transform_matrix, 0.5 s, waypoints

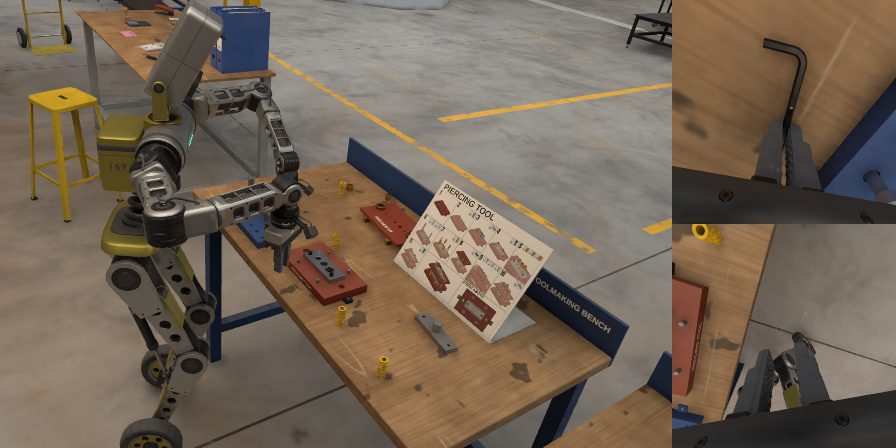R 375 -359 191, 0 0 -100, -50 -87 0, 22. L 400 171 12, 0 0 -100, -71 -70 0, 6. Base. Camera 322 -1542 1032, 13 85 -51, 99 -9 10
right matrix: 0.868 -0.497 0.002 0.375 -0.497 -0.868 -0.003 -0.359 0.003 0.001 -1.000 0.191; gripper: 0.022
left matrix: 0.700 -0.714 0.004 0.400 -0.714 -0.700 0.001 0.171 0.003 -0.003 -1.000 0.012; gripper: 0.006
base: 0.000 0.000 0.000

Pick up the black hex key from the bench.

right matrix: 0.884 -0.466 0.023 0.380 -0.467 -0.883 0.052 -0.336 -0.004 -0.057 -0.998 0.197; gripper: 0.030
left matrix: 0.730 -0.683 -0.022 0.400 -0.683 -0.730 -0.030 0.168 0.004 0.037 -0.999 0.033; gripper: 0.000
